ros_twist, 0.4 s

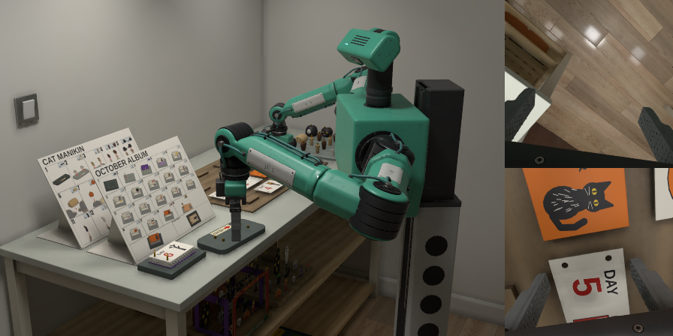R 286 -746 30, 1 0 -100, 85 -52 1, 85. L 457 405 252, 0 0 -100, 0 100 0, 110. Base. Camera 453 1839 876, -2 -95 -32, -100 2 0

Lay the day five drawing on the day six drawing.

right_twist: {linear: {x: -0.001, y: -0.001, z: 0.000}, angular: {x: 0.00, y: 0.00, z: 0.00}}
right_gripper: {position: 0.070}
left_twist: {linear: {x: 0.000, y: 0.000, z: 0.000}, angular: {x: 0.00, y: 0.00, z: 0.00}}
left_gripper: {position: 0.110}
cmd_vel: {linear: {x: 0.000, y: 0.000}, angular: {z: 0.000}}
